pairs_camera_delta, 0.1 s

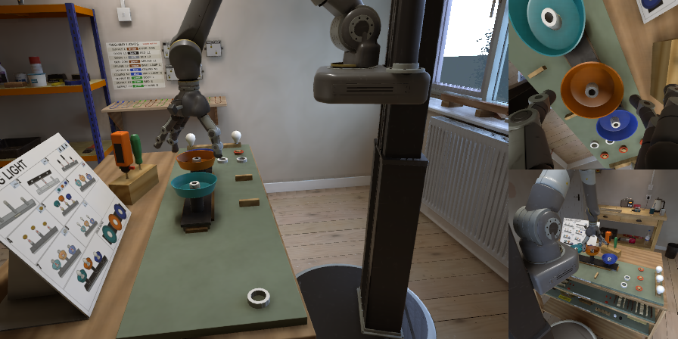R -182 -65 1034, 3 93 35, -90 -12 41, 134, tips 0 -80 176, 30 120 161, 0 78 178, -30 118 163. Base. Camera 476, -3 -93 -35

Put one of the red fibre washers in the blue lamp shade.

position x=-1 y=+0 z=+0 rotation rx=+0.0 ry=+0.0 rz=-0.1 grip=-1 thumb thumb_x=+0 thumb_y=+1 thumb_z=+0 index index_x=+0 index_y=+4 index_z=-4 middle middle_x=+0 middle_y=+0 middle_z=+0 ring ring_x=+0 ring_y=+5 ring_z=-5 | base forward=+0 left=+0 turn_left=+0.0
